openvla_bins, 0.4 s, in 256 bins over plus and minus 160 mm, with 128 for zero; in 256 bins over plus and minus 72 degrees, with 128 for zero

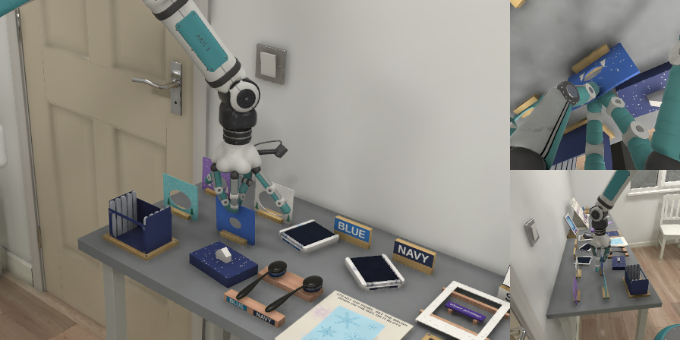R -44 73 1489, -4 91 41, -62 30 -72, 1, tips 0 -6 147, 110 -36 131, 6 7 149, -6 7 149, -108 -35 133. Camera 772, 4 -91 -41

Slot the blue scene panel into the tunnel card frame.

128 120 125 128 128 128 0 128 127 129 123 130 132 128 128 128 128 128 128 133 130 132
